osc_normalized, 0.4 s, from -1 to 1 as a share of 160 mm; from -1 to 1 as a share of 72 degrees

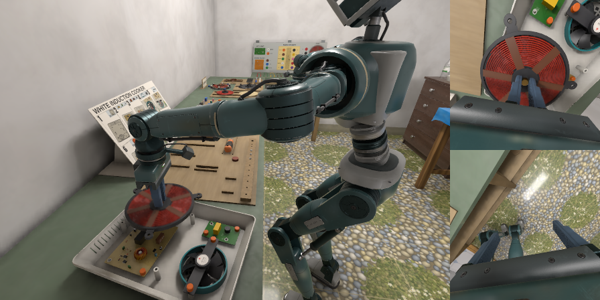R 378 -282 922, 0 0 -100, 0 -100 0, 110. L 274 638 881, -1 1 -100, -61 79 1, 15. Base. Camera -173 859 1275, 61 -64 -47, -73 -68 -1

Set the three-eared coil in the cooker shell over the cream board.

[0.000, 0.000, 0.000, 0.000, 0.000, 0.000, -1.00, -0.187, 0.247, -0.043, -0.004, -0.003, 0.188, 0.85, 0.000, 0.000, 0.000]
